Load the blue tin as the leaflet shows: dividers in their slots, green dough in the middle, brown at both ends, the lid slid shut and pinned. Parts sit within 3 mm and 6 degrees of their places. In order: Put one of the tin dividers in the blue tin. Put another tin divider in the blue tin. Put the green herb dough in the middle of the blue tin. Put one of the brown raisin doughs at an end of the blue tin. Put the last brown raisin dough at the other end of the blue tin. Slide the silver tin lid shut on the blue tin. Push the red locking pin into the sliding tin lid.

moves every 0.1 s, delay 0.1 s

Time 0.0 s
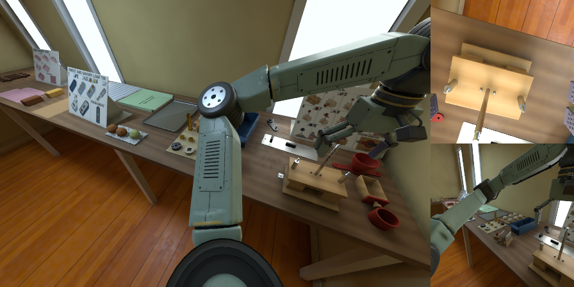C542 R588571316500600500401500514120e506545331

hold
B504502503
B513507511
B526513523
B539520534
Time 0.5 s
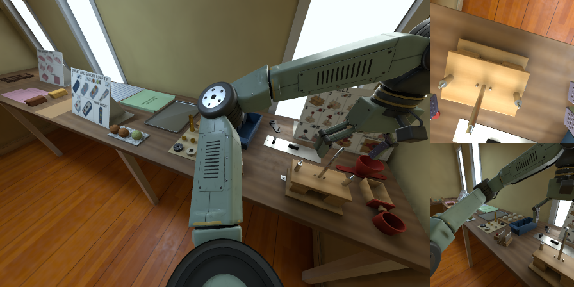C542 R588571316500600500401500514120e507546330

B549525542
B554529546
B556530548
B553528546
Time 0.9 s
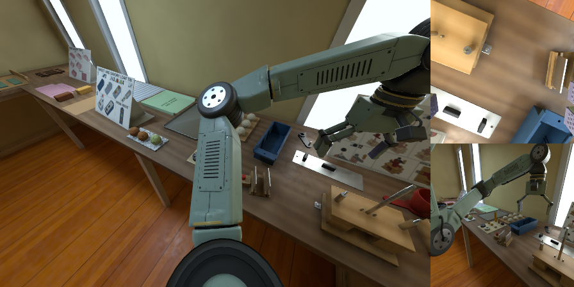C542 R587571316500600500401500514120e509545327

B547525541
B538520533
B527514524
B513507512
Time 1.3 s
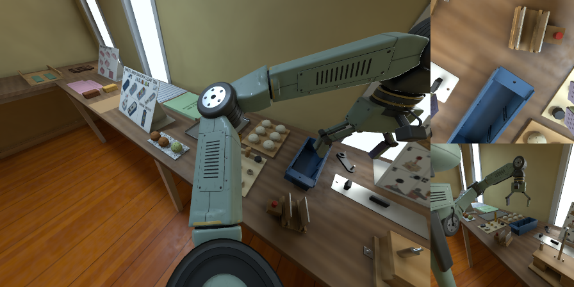C542 R588571316500600499401500514120e506545330

hold
hold
hold
hold
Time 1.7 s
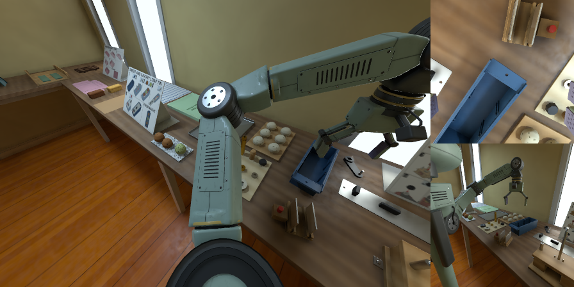C542 R588571316500600500401500514120e506546331

hold
hold
R497509492500501500460
R494519484500503500460e489499500
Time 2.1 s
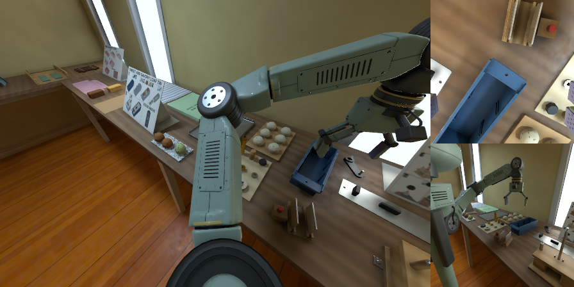C542 R587572315500600500401500514120e505546331

R491528476500505500460e484496498
R489533472500505500460
R488536469500506500460
R488538468499506500460
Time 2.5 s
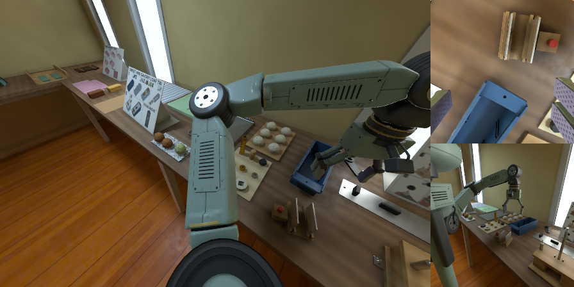C542 R584583306500600501402500520095e501546331

R488537468499506500460
R488535469499505500460
R490529474499504500460
R493523480499504500467
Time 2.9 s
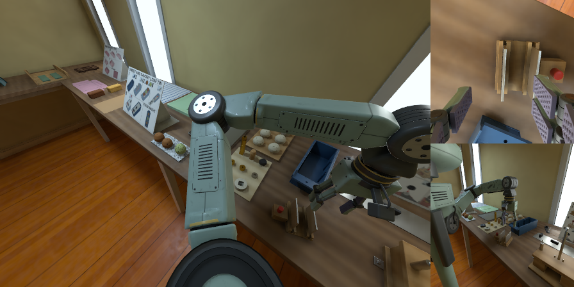C542 R579598293500600500404500528059e499552333

R496512489
hold
R500500500
hold
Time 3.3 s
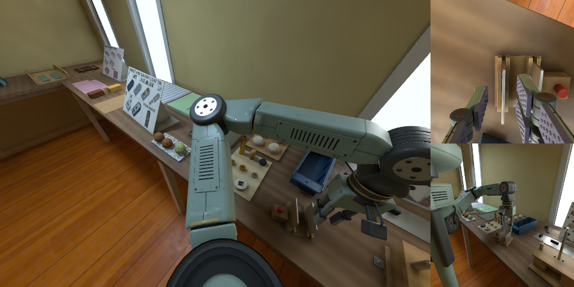C542 R577603289500600500405500531030e500554334

hold
hold
R501508506
R503517512500501500500
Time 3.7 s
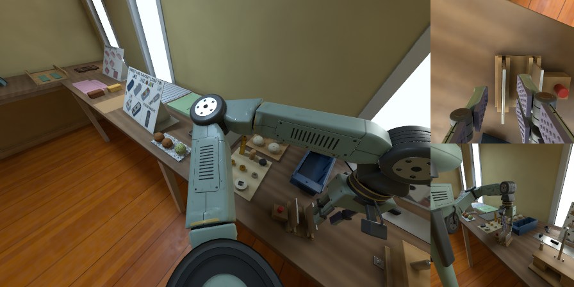C542 R578604290500600500405500531030e499555334

R504527515
R504533514500501500488
R502529508
R500522503501500500500
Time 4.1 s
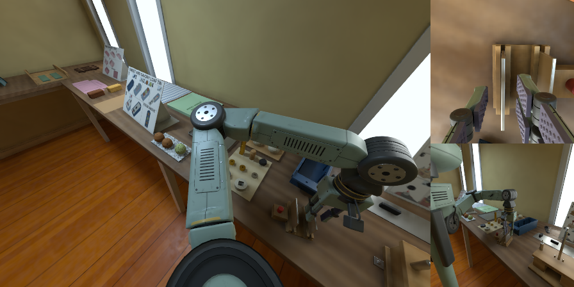C542 R579616295500600499405500532026e498561336

R500512500
R500504500
hold
R500499500500500500482
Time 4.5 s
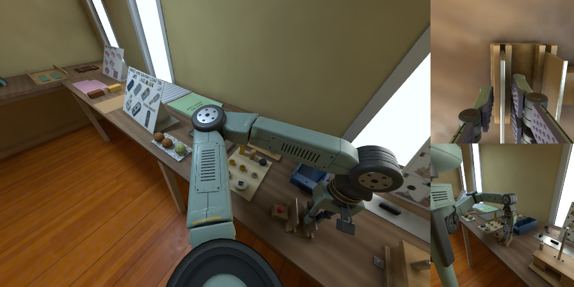C542 R579619295500600500405500532018e499563336

R500500500
hold
hold
hold
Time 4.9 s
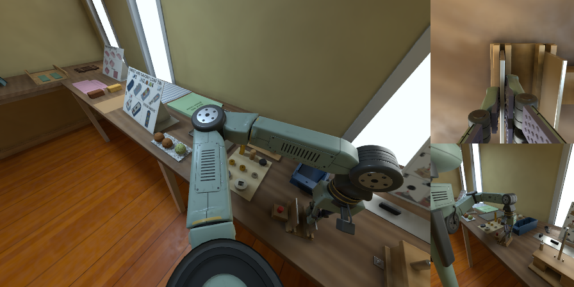C542 R579619295500600500405500532004e499563336

hold
hold
hold
R500488500
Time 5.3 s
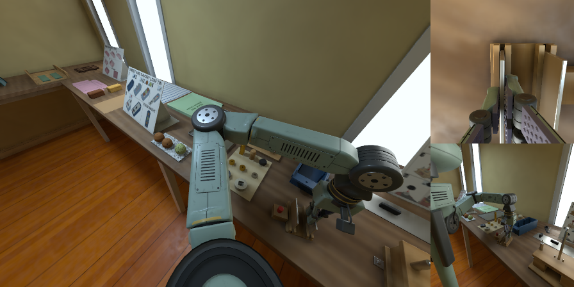C542 R579619295500600500405500532003e499563336

R500475500
R501462502500499500500
R504454506500497500500
R511458518500493500500
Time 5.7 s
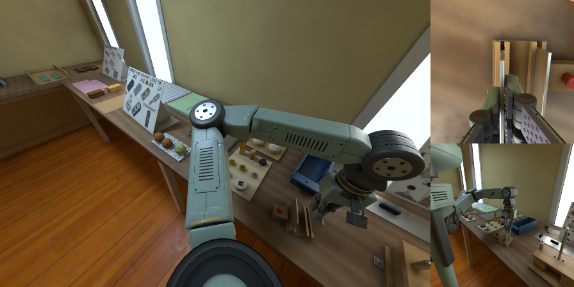C542 R580605296500600500405500530003e498556334

R519467532500488500500
R526483542500483501500
R529494547500481500500
R529500547501481500500
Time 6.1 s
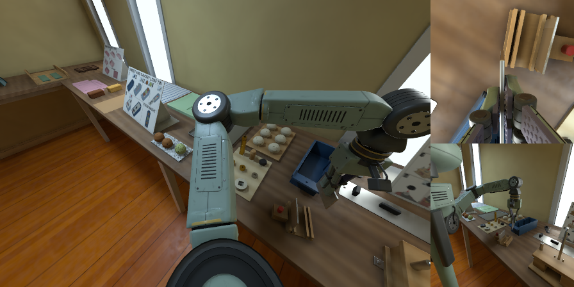C542 R589596311499600499400499509003e503552333

R529500549501480499500
R530500549501480499500
R529501548502481499500
R529501548502481500500
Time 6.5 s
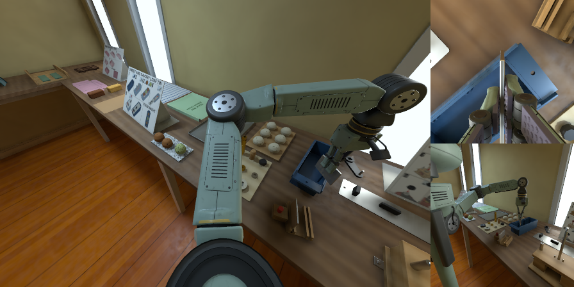C542 R599596329500600499401499485003e509551333

R530501549501480500500
R529502547501481499500
R527503545502482499500
R522506536502486499500
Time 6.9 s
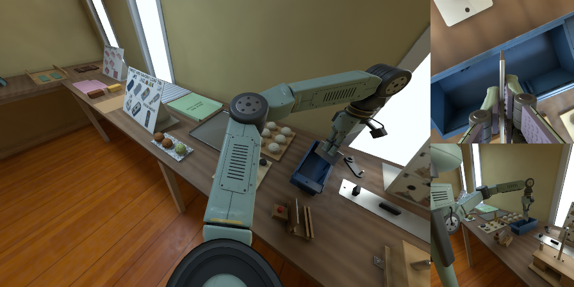C542 R612596351500600499410499456003e526552331

R516509526502490500500
R508508514501494500500
hold
hold
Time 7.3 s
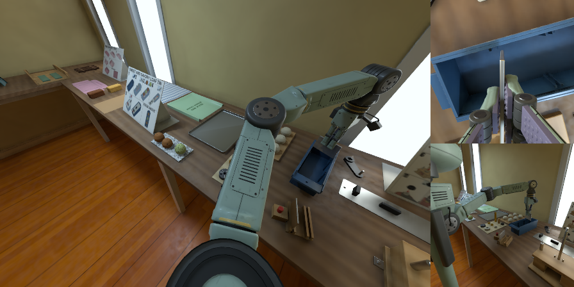C542 R616599358500600499415499447003e533554329

hold
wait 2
R501500499
hold
hold
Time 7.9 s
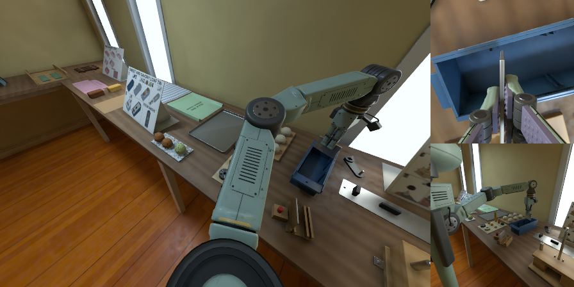C542 R617599358500600500415500447003e533554329

hold
R501506500500501500500
R501512500
R501514499500500500500
R500512499500497500500
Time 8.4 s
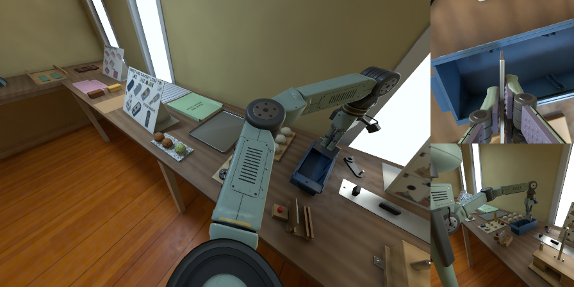C542 R617602358500600500415500448003e532556330

R500507500500491500500
R500502501500485499500
R500500500500483499500
R500500500500483500500
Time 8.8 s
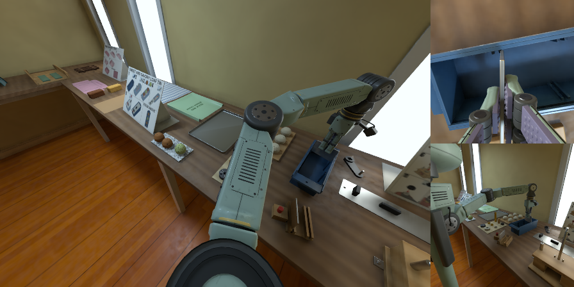C542 R617604358500600500421500438003e532557330

R500500500500489501500
hold
hold
hold
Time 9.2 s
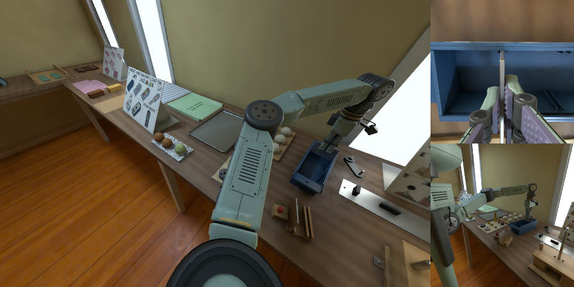C542 R617604358500600500433500426003e532556330

hold
R500501500
R500502500
R500504501
R500505501
R500504500
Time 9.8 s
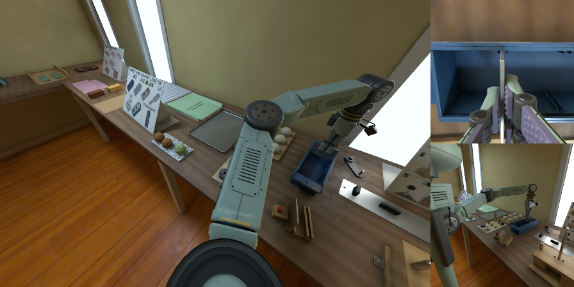C542 R617605358500600500432500426003e532557330

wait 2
R500500500
hold
R500506500
R500515500
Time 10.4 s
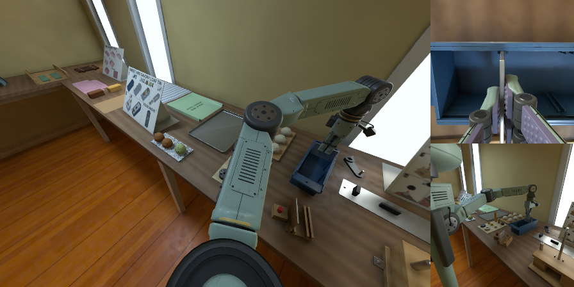C542 R617606358500600500432500426003e532557331

R500524500
R500527500500500499500
R500524501
R500518501
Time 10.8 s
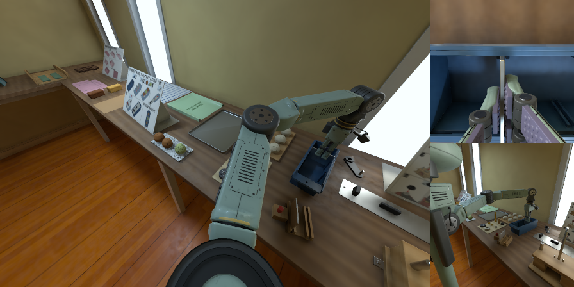C542 R617616358500600500432500426003e530562332

R500511500
hold
hold
R501500500500500500510
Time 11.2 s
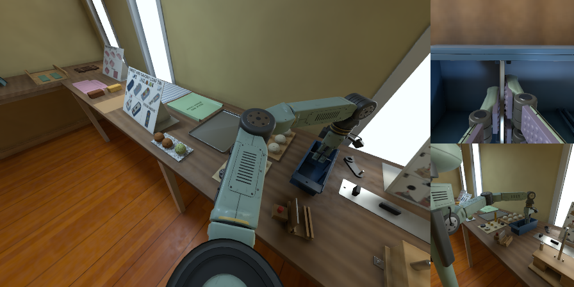C542 R617620358500600500432500426003e530563333

hold
R500500500
hold
hold
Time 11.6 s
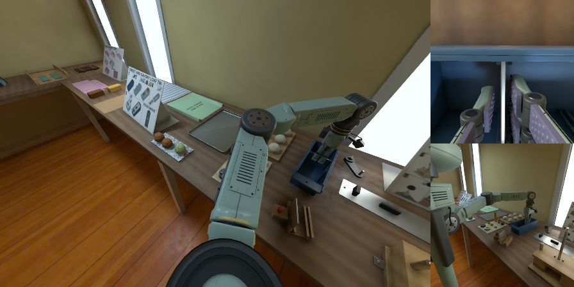C542 R617620358500600500432500426016e530563333

hold
R500488500
R499476499
R496465494500503500500
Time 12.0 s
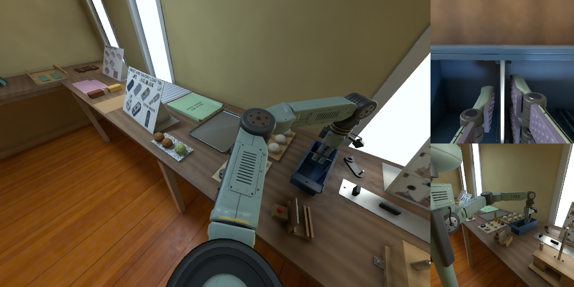C542 R617618358500600500432500426016e530563332

R491464488500506500514
R481474478500512500500
R473487467500517501500
R469496462500519501500
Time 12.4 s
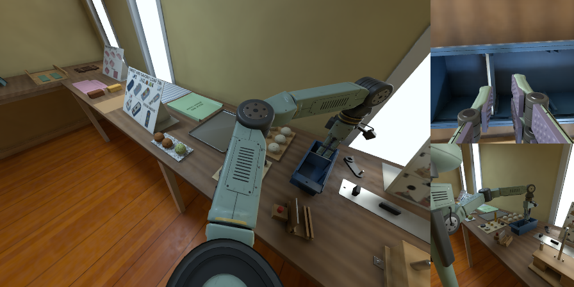C542 R611605351501600500424501435026e521555333

R469499462499519500500
R468500461499520500500
R468500461499520501500
R469500461499520501500
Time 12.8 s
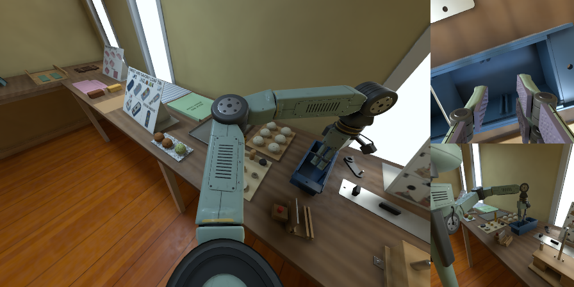C542 R599604335501600501409501459030e507554334

R469500461499520501500
R469500461499520501500
R469500462499520501500
R469500462499520501500
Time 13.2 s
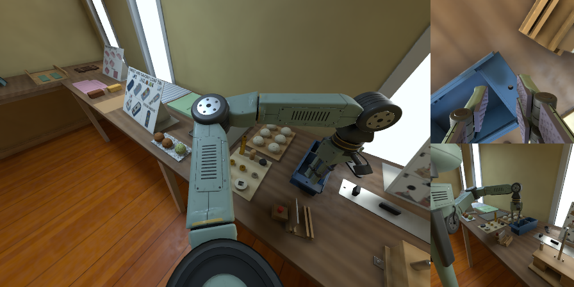C542 R586604319501600501401501486030e496554333

R469500461499520501500
R469500461499520501500
R469500461499520501500
R472500466499517501500
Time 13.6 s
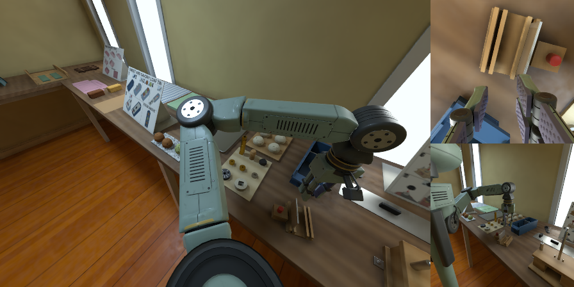C542 R575604305500600501401500511030e490555333

R476500470499515501500
R486500483499509500500
R495501493
hold
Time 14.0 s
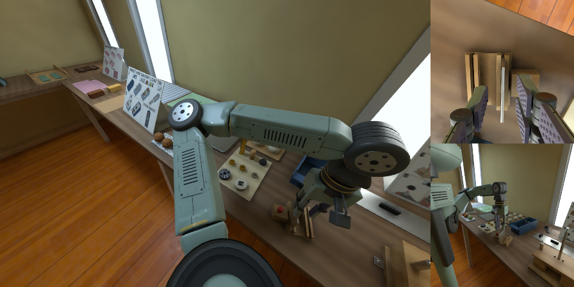C542 R565603293501600501405500531030e485557332

R501500500499500501500
hold
R500500500
hold
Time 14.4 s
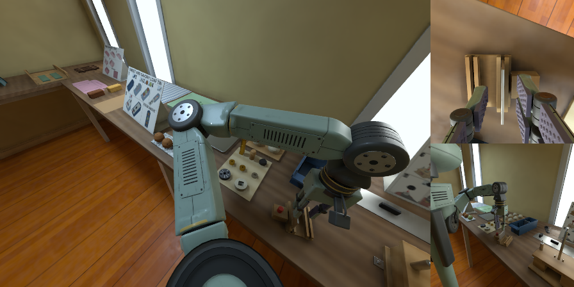C542 R565604293500600500405500532030e485557333

hold
R502507505
R504516511
R505526515
R504531514500500500488
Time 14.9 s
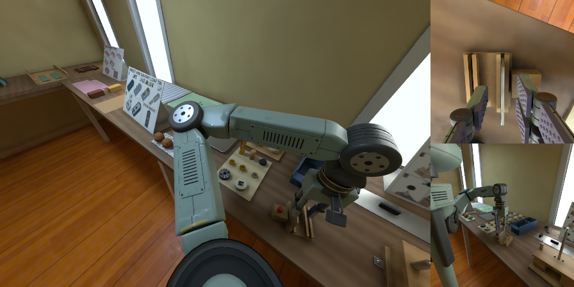C542 R566607295500600500405500532030e485559333

R502529508
R501522503
R500511500
hold
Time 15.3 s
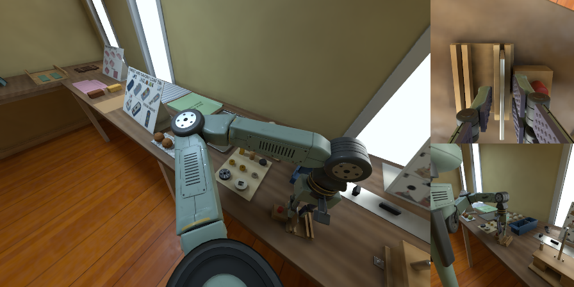C542 R567618299500600500405500532018e484565334

hold
R500500500500500500482
hold
hold
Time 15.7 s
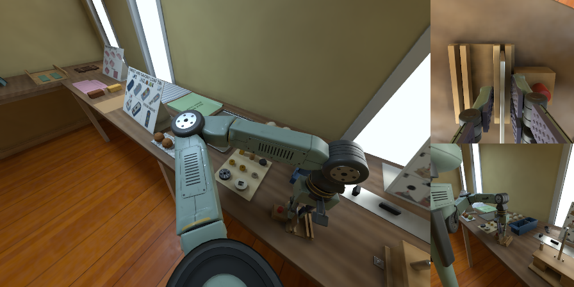C542 R567619299500600500405500532016e484566334

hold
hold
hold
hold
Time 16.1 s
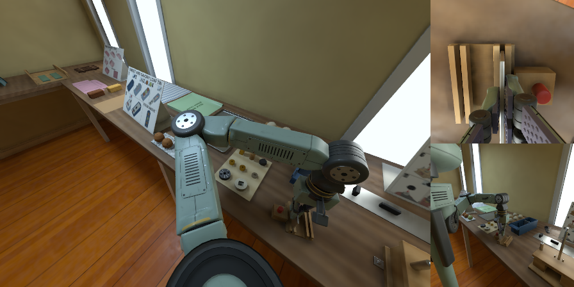C542 R567619299500600500405500532003e484566334

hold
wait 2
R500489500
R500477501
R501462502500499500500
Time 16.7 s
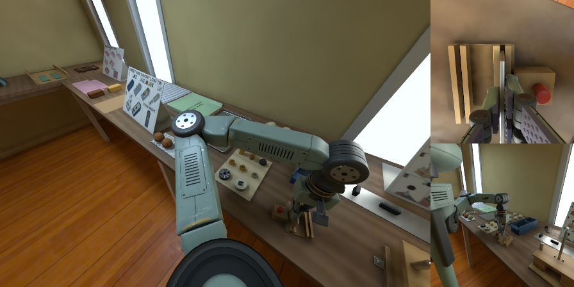C542 R567616299500600500405500532003e484564334

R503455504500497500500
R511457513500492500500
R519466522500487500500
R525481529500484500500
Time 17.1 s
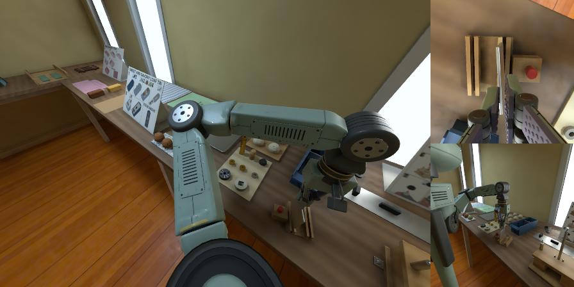C542 R570599303500600500403500524003e487555332

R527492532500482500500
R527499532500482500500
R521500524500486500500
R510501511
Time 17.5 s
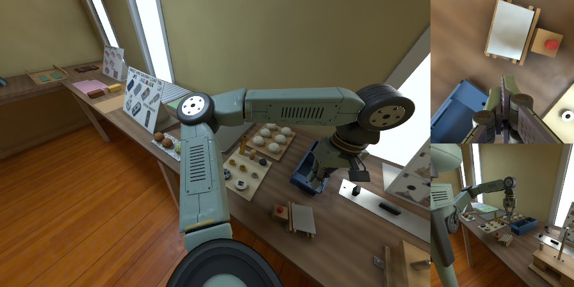C542 R581596315500600499400500500000e494552332

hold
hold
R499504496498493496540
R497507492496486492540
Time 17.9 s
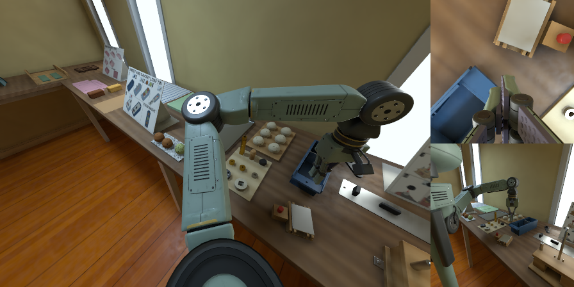C542 R582596317500600500400500497000e495552333

R496509490495484490540
R496509490495483490540
R497510490494483490540
R496510490493484490540
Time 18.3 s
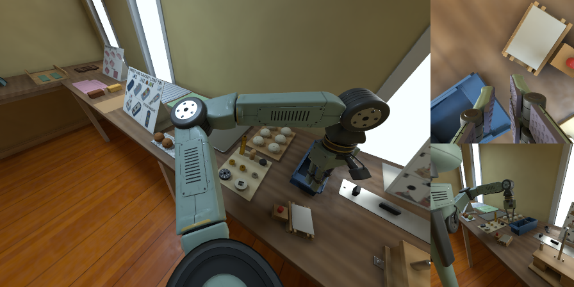C542 R581599313513599495404511475020e486556332

R496509490493484491540
R497509491492484491540
R497509491491484491540
R496509491491484491540
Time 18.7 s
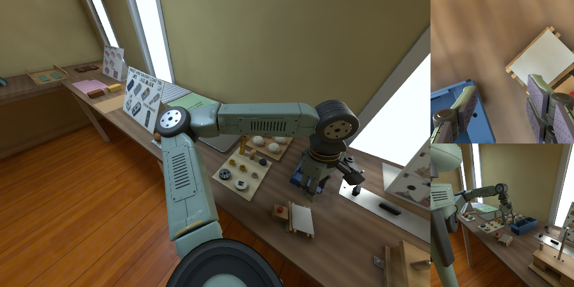C542 R579604309530595490416521449061e472565330

R496509490490485492533
R496509490490485492500
R496509490489485492500
R496509490489486492500
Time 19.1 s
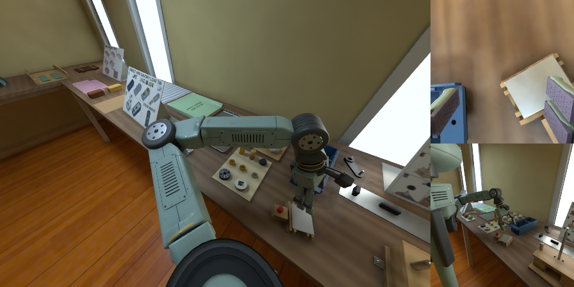C542 R578607305542589486431522431092e464571328

R496509491488486492500
R496509491488487493500
R496509490487487493500
R496509490486487493500
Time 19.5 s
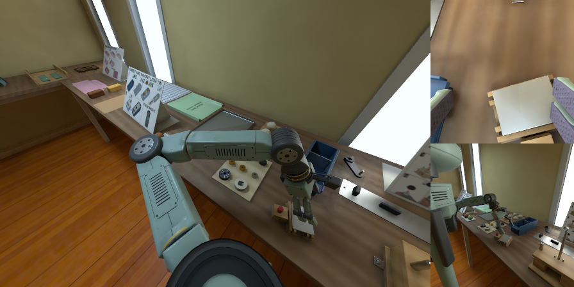C542 R576611301555581481449516416098e455581323

R496509491486487493500
R497509491487489494500
R498505494492493496500
hold
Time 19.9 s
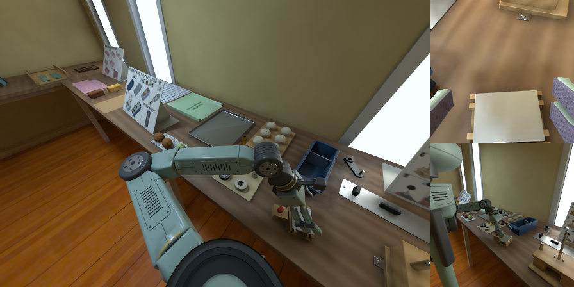C542 R575615297567571478466502406098e446592315

hold
R500501500500500500500
hold
hold
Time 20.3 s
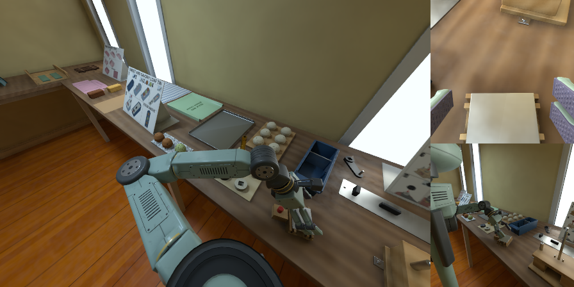C542 R575615296568569478469500405098e445594314

hold
hold
R499500500
R499500501
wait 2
